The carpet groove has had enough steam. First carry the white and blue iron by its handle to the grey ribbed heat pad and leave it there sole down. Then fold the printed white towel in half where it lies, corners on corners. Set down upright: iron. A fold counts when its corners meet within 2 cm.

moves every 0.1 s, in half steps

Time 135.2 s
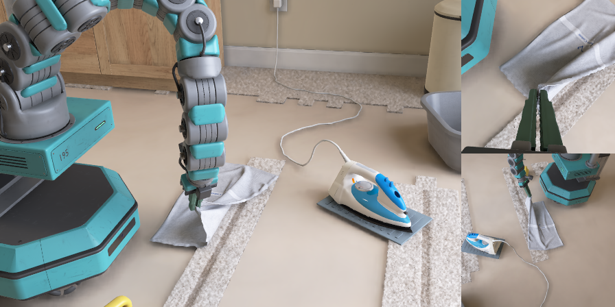C529 R463691532480588543590499544004e474572523

R460502507498464501500e498506539
R461506509501466502500e504508526
R460508507501464502500e502512532
R462510506498464501500e498514544
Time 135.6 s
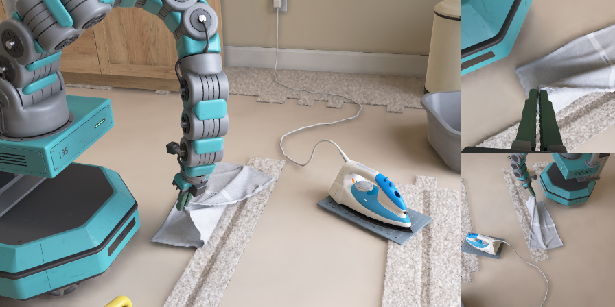C529 R454692534468588536574499567004e474574531

R462516508498466501500e495522547
R447534514500478500500e497538536
R433552520e503552518
R437560520e509562501
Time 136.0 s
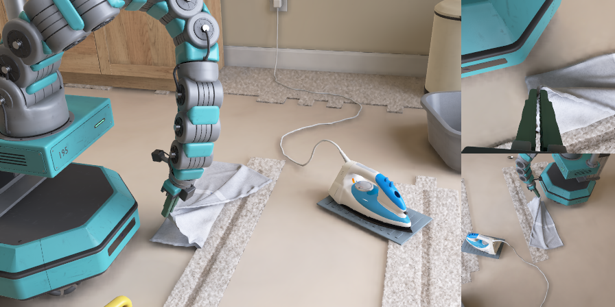C529 R443700537463588530562499578004e474582538

R451562513e507562495
R467558509e506560489
R481550505e505550490
R487538505
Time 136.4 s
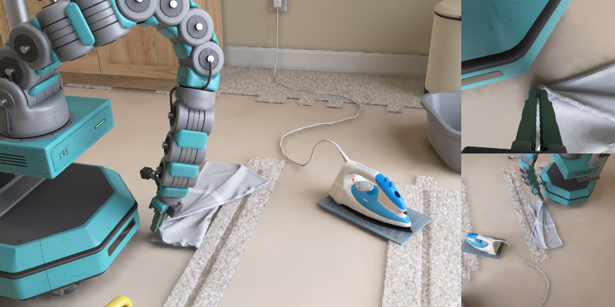C529 R435713540463588530562500578004e475595535

R492526501499500498526
R495512498
R495504498
hold
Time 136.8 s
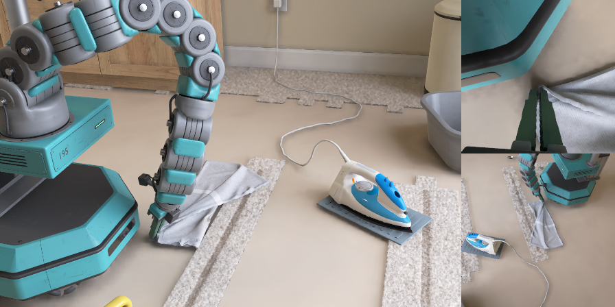C529 R433717540464588530562499578007e476599534

R498498501
hold
hold
hold
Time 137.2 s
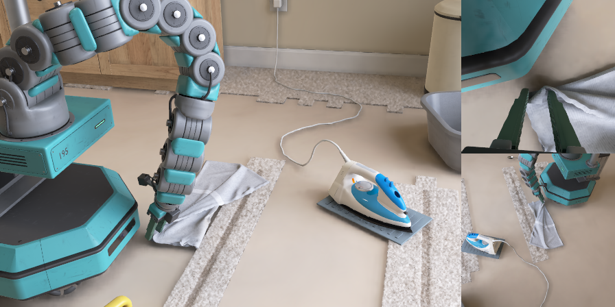C529 R433717540463588530562500578030e475598534

hold
R500474500
R503450503500502500500
R518434512500508500500
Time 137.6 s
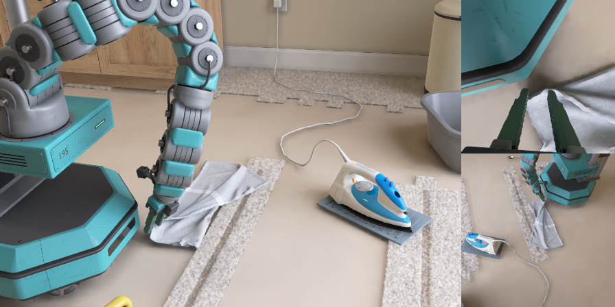C529 R434710540464588530564500577030e475594537

R534430527502518499500
R550446547503526501500
R567468562503532501500e508462516
R575486567504536500500
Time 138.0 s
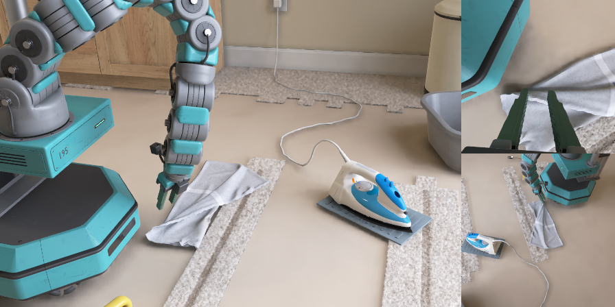C529 R444700553470588538577499563030e475581542

R593496556503538501503
R589498562503538501500
R581500570502536499504e511496522
R580500568504536499500e511502524
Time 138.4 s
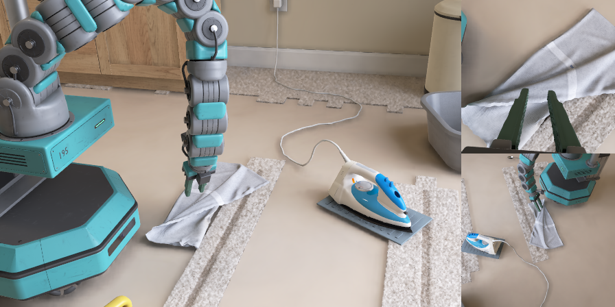C529 R463700567481587546592499540030e479579544

R582500569504536499506
R602500557502538499500
R593498563504538499507e514500520
R580498568504538499500e509506533
